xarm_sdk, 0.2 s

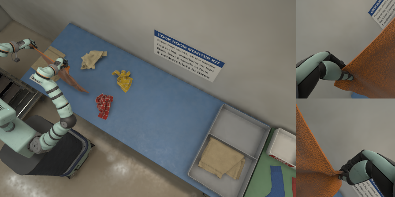R 551 -128 561, 30 1 -95, 93 21 30, 0, tips 12 33 104, 18 40 105, 4 35 102. L 540 123 563, 31 1 -95, -94 13 -30, 0, tips 13 -34 106, 19 -45 106, 3 -41 106. Base. Camera 312 -924 1707, 27 21 -94, 55 -83 -2
right.set_servo_cartesian([550.9, -128.2, 561.5, 162.5, 3.1, 102.0])
right.set_gripper_position(0)
right.move_thumb(11.5, 32.7, 103.9)
right.move_index(18.1, 40.2, 104.9)
right.move_middle(4.2, 34.7, 101.5)
left.set_servo_cartesian([540.4, 122.6, 563.1, -162.3, 3.0, -97.2])
left.set_gripper_position(0)
left.move_thumb(13.0, -33.8, 106.0)
left.move_index(19.1, -44.8, 106.3)
left.move_middle(3.2, -40.7, 106.1)
base.move(0.0, 0.0, 0.0)

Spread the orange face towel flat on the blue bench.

right.set_servo_cartesian([550.9, -126.5, 561.7, 162.5, 3.0, 102.0])
right.move_thumb(17.9, 66.2, 84.3)
right.move_index(14.0, 15.7, 89.7)
right.move_middle(4.1, 30.1, 97.9)
left.set_servo_cartesian([540.4, 124.4, 563.1, -162.3, 3.0, -97.2])
left.move_thumb(17.9, -75.9, 81.9)
left.move_index(13.7, -16.2, 89.7)
left.move_middle(4.9, -26.9, 97.5)
base.move(0.0, -3.1, 0.0)
